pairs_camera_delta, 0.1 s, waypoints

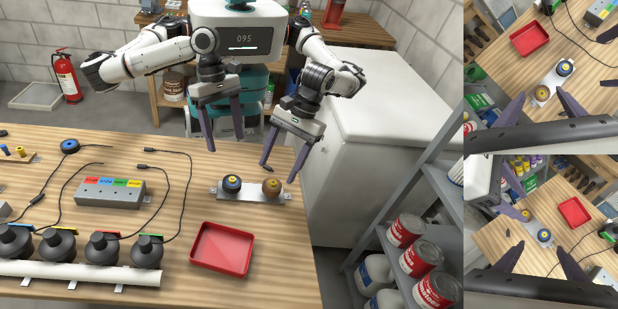R -16 -38 764, 18 90 40, -79 37 -49, 85. L 122 41 758, -30 85 44, -74 -49 45, 81. Base. Camera 647, 7 -73 -68

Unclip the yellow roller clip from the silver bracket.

R: position x=-1 y=+0 z=+0 rotation rx=+0.0 ry=-0.5 rz=-0.6 | L: position x=+0 y=+4 z=+4 rotation rx=-0.3 ry=-0.3 rz=+0.2 | base forward=+0 left=+0 turn_left=+0.0
